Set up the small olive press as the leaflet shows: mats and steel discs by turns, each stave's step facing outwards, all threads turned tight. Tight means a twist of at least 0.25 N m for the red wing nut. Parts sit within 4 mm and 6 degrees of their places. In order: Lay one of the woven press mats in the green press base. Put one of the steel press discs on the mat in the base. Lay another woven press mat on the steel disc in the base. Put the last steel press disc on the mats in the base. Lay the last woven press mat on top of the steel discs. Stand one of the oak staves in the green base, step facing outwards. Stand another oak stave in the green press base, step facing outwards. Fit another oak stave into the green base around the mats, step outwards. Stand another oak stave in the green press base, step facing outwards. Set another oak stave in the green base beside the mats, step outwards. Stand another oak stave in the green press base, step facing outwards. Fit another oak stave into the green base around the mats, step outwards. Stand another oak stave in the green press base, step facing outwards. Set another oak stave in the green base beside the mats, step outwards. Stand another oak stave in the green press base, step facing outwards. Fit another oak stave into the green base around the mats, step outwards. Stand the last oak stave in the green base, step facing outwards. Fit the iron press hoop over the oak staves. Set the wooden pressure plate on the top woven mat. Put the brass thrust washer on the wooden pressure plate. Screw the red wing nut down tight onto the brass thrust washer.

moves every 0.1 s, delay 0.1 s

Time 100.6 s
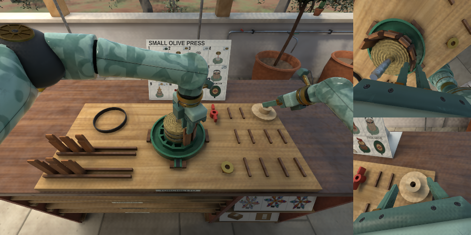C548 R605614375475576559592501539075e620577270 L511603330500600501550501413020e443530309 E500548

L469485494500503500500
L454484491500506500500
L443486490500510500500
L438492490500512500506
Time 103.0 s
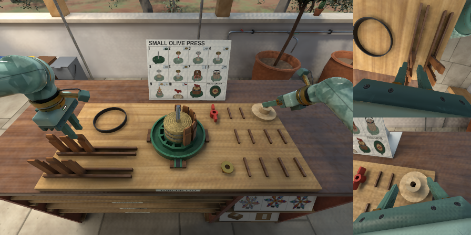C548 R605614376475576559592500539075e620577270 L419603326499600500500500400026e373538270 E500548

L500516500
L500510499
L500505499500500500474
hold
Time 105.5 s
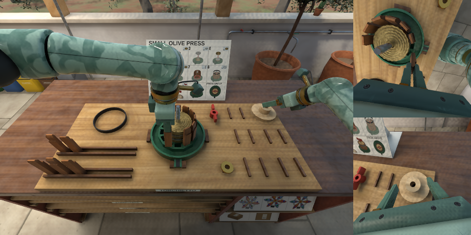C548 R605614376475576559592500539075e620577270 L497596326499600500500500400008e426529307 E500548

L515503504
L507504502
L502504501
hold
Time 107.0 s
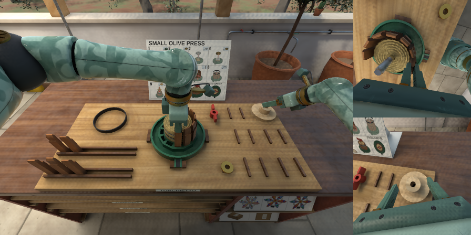C548 R605614376475576559592501539075e620577270 L503600328500600501500501400008e434532309 E500548

L500504499
hold
L500501499
hold
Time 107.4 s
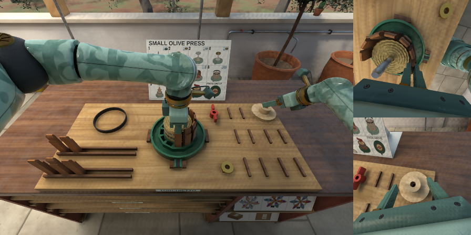C548 R605614376475576559592501539075e620577270 L503602328500600501500501400008e435533309 E500548

hold
hold
L500504500
L500509500
L500509500
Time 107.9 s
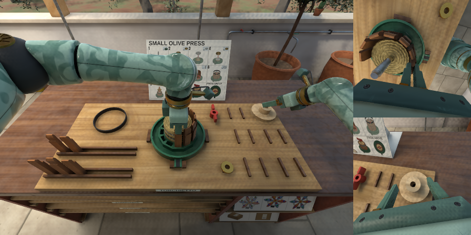C548 R605614376475576559592501539075e620577270 L503603328500600501500501400008e435534309 E500548

L500506499500500500512
hold
hold
hold
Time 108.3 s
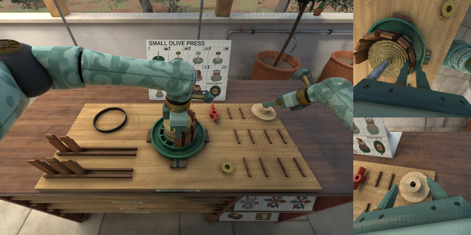C548 R605614376475576559592501539075e620577270 L503606328500600501500501400020e435536309 E500548

L499498500
L499490500
L499483500
L494483499
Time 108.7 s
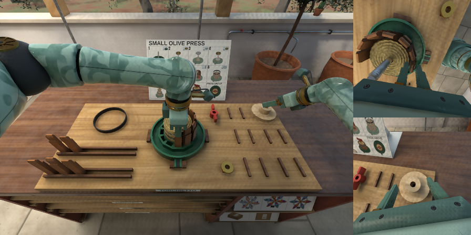C548 R605614376475576559592501539075e620577270 L503603328500600501500501400020e435535309 E500548

L486488497
L471490495
L456489493
L445489491
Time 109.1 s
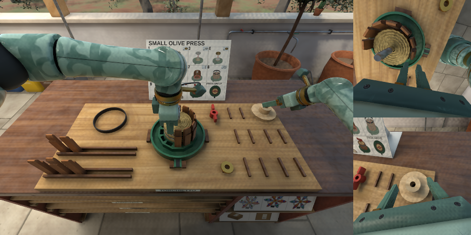C548 R605614376475576559592501539075e619577270 L494598327500600501500501400020e428531308 E500548

L440491488500500500506
L439498485
L439504481
L440507478
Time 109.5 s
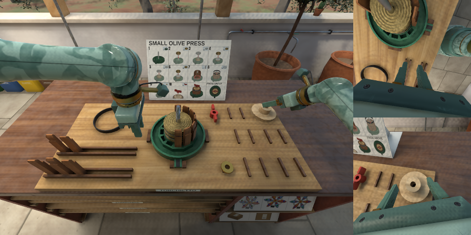C548 R605614376475576559592501539075e620577270 L470595322500600502500502400026e405529300 E500548

L440507477
L441506477
L441506478
L443505479
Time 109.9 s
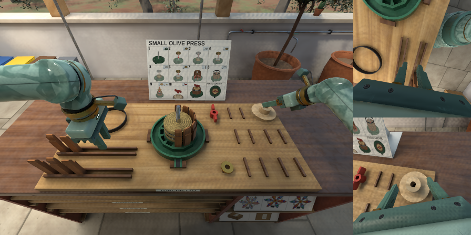C548 R605614376475576559592501539075e620577270 L445598313500600502500502400026e383532283 E500548

L447505480
L456504483500500501500
L467503487
L477502492
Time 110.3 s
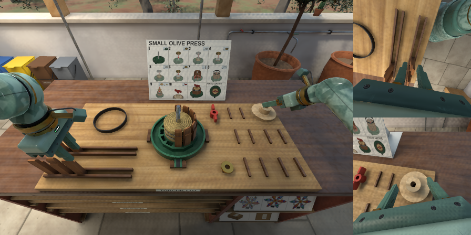C548 R606614376475576559592501539075e620577271 L425600305500600502500502400026e369537261 E500548

L486502495
L492501498
L496501499
hold
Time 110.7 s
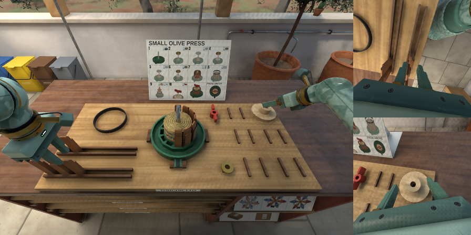C548 R605614376475576559592501539075e620577270 L419601303500600501500501400026e367538254 E500548

L500500499
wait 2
L500508499
L501516499
L501518500
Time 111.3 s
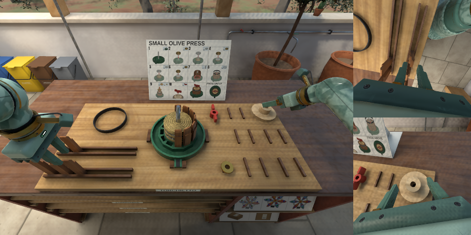C548 R605614376475576559592500539075e620577270 L419602303499600501500501400026e366539253 E500548

L500515500
L500510499
L500505499500500500474
hold
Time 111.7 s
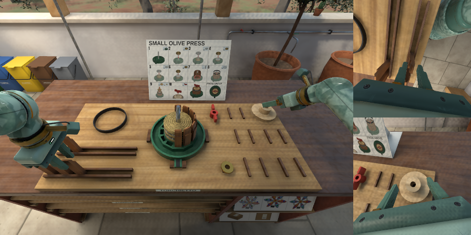C548 R605614376475576559592501539075e620577270 L419608303499600501500501400026e367541254 E500548

L500500500
hold
L500498500
L500490500
L500481500
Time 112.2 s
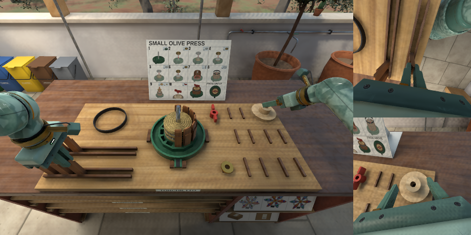C548 R605614376475576559592500539075e620577270 L419609303499600501500501400008e367541255 E500548

L503481502
L508484506
L520485515499498501500
L532483525500496500500e518483543
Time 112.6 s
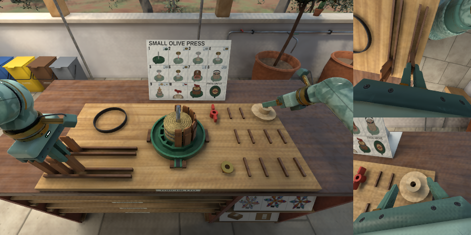C548 R605614376475576559592500539075e620577271 L420602304500600501500501400008e367539256 E500548

L541482533500492500500e528480552
L545483537500489500500
L547490540500488500500
L547499541501487499500
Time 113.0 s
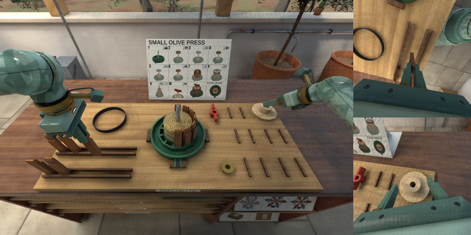C548 R606613375475576559592500539075e620577270 L437594317499600500511500401008e378531276 E500548

L547502542501487499500
L547503543501487499500
L547502544501487499500
L548502543501487499500
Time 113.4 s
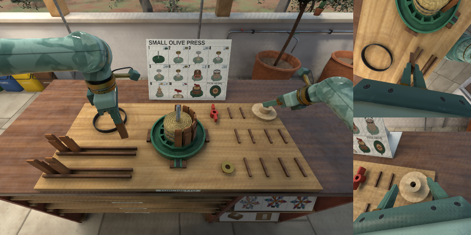C548 R605613375475576559592500539075e620577270 L456594335499600500529500404008e397528295 E500548

L550503538501487500500
L552503532501488500500
L550504525502491500500
L544503518
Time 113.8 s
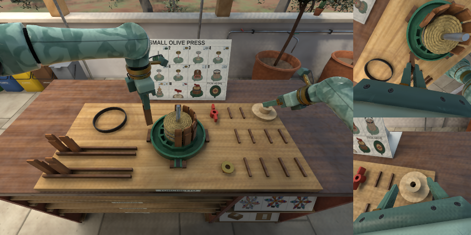C548 R605613375475576559592500539075e620577270 L478595351499600499546500411008e422529306 E500548

L534503512501498499500
L525503508
L514505505
L506505502
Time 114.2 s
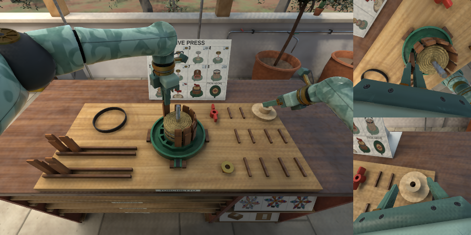C548 R605613375475576559592500539075e620577270 L493596357499600500550500414008e439532309 E500548

L501504500
L500502500
hold
L500500499
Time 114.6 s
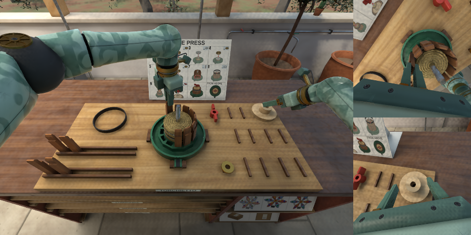C548 R605613375475576559592501539075e620577270 L495597357500600501550501414008e441533309 E500548

hold
hold
hold
L501501499
L502502498501500500500
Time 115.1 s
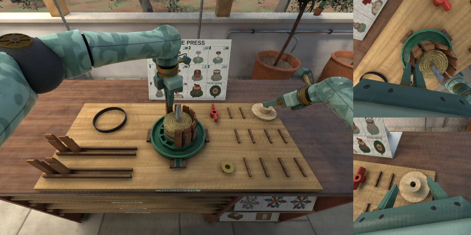C548 R605613375475576559592501539075e620577270 L495598357500600501550501414008e441534309 E500548

L501503498
L500503499
L500504499
L500504499
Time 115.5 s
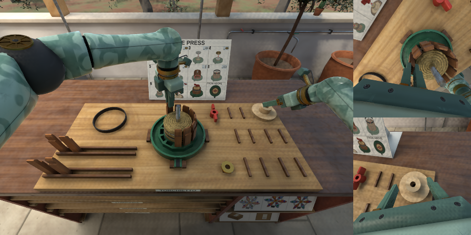C548 R605613375475576559592501539075e620577270 L495599357500600501550501414008e441534309 E500548

L500504499
L499504500
hold
L500500499
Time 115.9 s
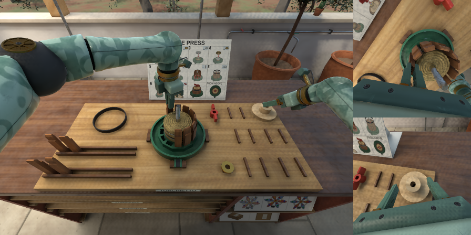C548 R605613375475576559592501539075e620577270 L495601357500600501550501414008e441535310 E500548

hold
hold
L500505500
L500509500
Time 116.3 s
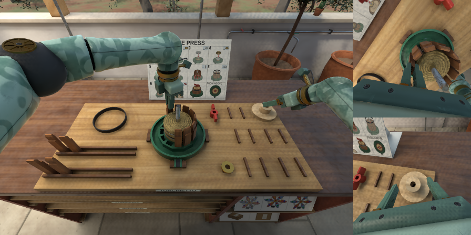C548 R605613375475576559592501539075e620577270 L495601357500600502550501414008e441535310 E500548

L500509500
L500506499500500500512
hold
hold
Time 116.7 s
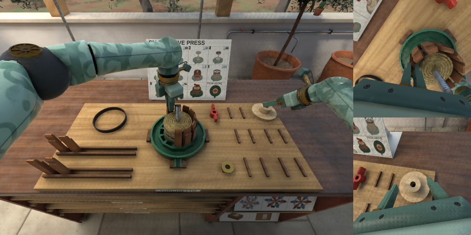C548 R605613375475576559592501539075e620577270 L495604357500600501550501414016e441537310 E500548

hold
L499498500
L499490500e501491500
L499482499
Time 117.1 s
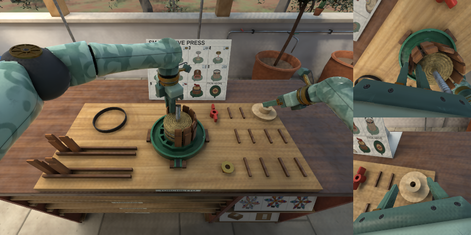C548 R605613375475576559592501539075e620577270 L495605357500600501550501414020e441538310 E500548

L494482496
L485487492500501500500
L469488486500503500500
L455487479500506500500
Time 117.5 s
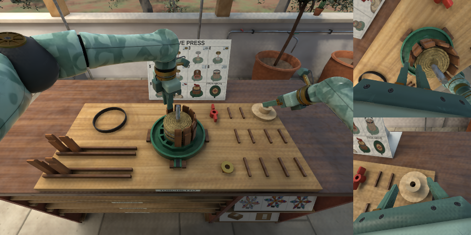C548 R605614375475576559592501539075e620577270 L492598355500600502550502413020e437532309 E500548

L445488475500510500500
L440491473499513501506
L438497474499513501500
L439504476499513500500
